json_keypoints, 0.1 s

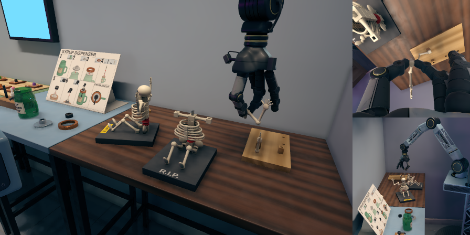R 721 -199 172, 0 -4 -100, 96 -27 1, 8, tips 0 -16 175, 30 100 175, 0 16 177, -30 96 176. Camera 135 -423 380, 70 60 -38, 66 -75 3
{"arm": {"points": [720.9, -194.8, 291.7, 707.1, -195.3, 171.7, 734.3, -202.9, 171.9], "thumb": [0.0, -15.7, 174.9], "index": [30.3, 99.5, 174.9], "middle": [0.0, 15.9, 177.2], "ring": [-30.3, 95.7, 175.6]}}

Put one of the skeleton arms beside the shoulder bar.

{"arm": {"points": [684.0, -156.4, 302.8, 674.2, -162.2, 183.0, 694.2, -161.4, 183.0], "thumb": [0.0, 4.0, 165.2], "index": [30.3, 99.3, 175.0], "middle": [0.0, -16.3, 160.5], "ring": [-30.3, 95.1, 175.9]}}
